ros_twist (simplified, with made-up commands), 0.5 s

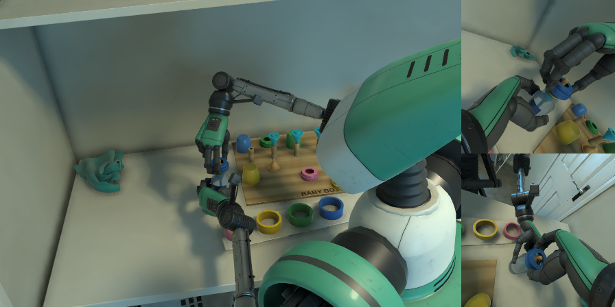R 586 -164 146, 0 -1 -100, -31 95 -1, 46, tips 15 15 124, 24 75 125, 7 77 125, -10 43 56, -22 42 51. L 588 -162 71, 40 -86 -33, -91 -42 0, 46, tips 16 -16 124, 24 -76 125, 7 -77 125, -10 -43 56, -22 -42 51. Base. Camera -126 545 883, 56 -60 -57, -76 -65 -6

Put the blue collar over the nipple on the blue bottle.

right_twist: {linear: {x: 0.000, y: 0.000, z: -0.035}, angular: {x: 0.00, y: 0.00, z: 0.00}}
right_gripper: {position: 0.031}
right_thumb: {thumb_x: 0.000, thumb_y: 0.000, thumb_z: 0.000}
right_index: {index_x: 0.000, index_y: 0.000, index_z: 0.000}
right_middle: {middle_x: 0.000, middle_y: 0.000, middle_z: 0.000}
right_ring: {ring_x: 0.000, ring_y: 0.000, ring_z: 0.000}
right_little: {little_x: 0.000, little_y: 0.000, little_z: 0.000}
left_twist: {linear: {x: 0.000, y: 0.000, z: 0.000}, angular: {x: 0.00, y: 0.00, z: 0.00}}
left_gripper: {position: 0.031}
left_thumb: {thumb_x: 0.000, thumb_y: 0.000, thumb_z: 0.000}
left_index: {index_x: 0.000, index_y: 0.000, index_z: 0.000}
left_middle: {middle_x: 0.000, middle_y: 0.000, middle_z: 0.000}
left_ring: {ring_x: 0.000, ring_y: 0.000, ring_z: 0.000}
left_little: {little_x: 0.000, little_y: 0.000, little_z: 0.000}
cmd_vel: {linear: {x: 0.000, y: 0.000}, angular: {z: 0.000}}
